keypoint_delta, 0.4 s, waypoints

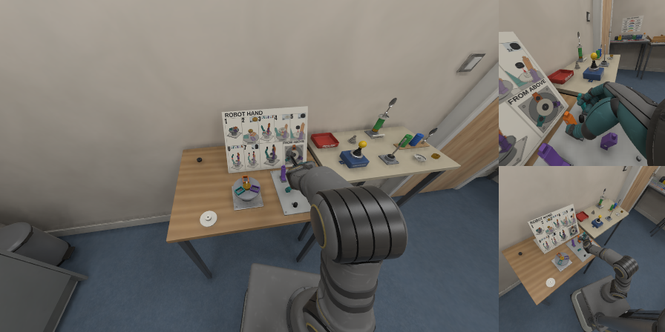R 224 518 511, -17 65 74, 98 1 22, 33, tips 12 13 104, 18 65 106, 4 53 91. Base. Head 9 46. Camera 636, 0 72 70, 100 0 0

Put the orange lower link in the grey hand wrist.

R517535513505502503515502500t500500500i500500500m500503505 B500500500
